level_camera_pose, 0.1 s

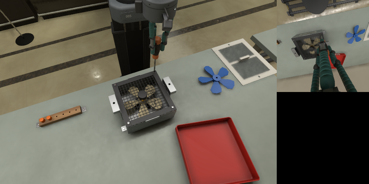R 51 435 450, 0 100 0, 61 0 79, 31. Base. Camera 687, -4 86 50, 100 4 0
R513609363500600500561500579031 B500500500

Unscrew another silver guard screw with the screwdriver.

R513610363500600500568500573022
